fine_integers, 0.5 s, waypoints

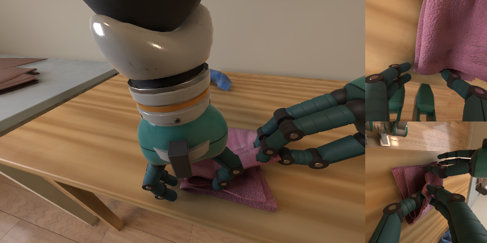R 334 -71 80, 1 67 -74, -1 74 67, 0, tips 0 -9 146, 12 5 148, -12 6 147. L 286 27 25, 3 -16 -99, 25 -96 16, 56, tips 0 37 145, 12 -36 147, -12 -36 146. Base. Head 14 39. Camera 191 21 229, 75 19 -63, 25 -97 0
33403,-7101,7990,-23,29198,11277,0,0,-855,14641,1152,533,14786,-1151,591,14728,28634,2689,2521,29547,3743,212,5573,0,3710,14506,1151,-3567,14656,-1151,-3579,14643,0,0,0,2489,6812

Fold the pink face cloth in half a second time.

33389,-7085,7970,-19,29202,11276,0,0,369,14089,1151,-501,14348,-1151,-358,14298,28740,2598,2091,30721,3993,-7,5585,0,3734,14501,1151,-3632,14661,-1152,-3624,14641,-7,3,1,2477,6801
